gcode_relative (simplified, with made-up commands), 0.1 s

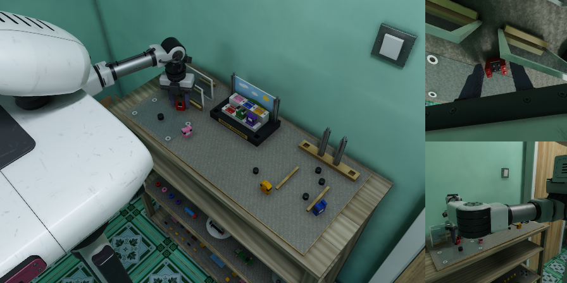R 667 287 41, 0 0 -100, 55 -83 0, 44. Base. Camera 65 -507 946, 45 48 -75, 70 -72 -4

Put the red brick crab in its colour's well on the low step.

G91 G1 X0.0 Y0.0 Z0.0 A0.0 B0.0 C0.0 S4.0
